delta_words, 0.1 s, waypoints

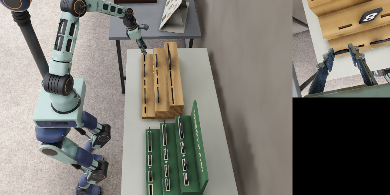R -27 1192 1310, 35 94 0, 2 0 -100, 43. Base. Camera 1310, -1 79 61, 100 1 0

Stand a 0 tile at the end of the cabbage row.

R right 1 up 43 near 26 tipaway 0 close 6 B500500500
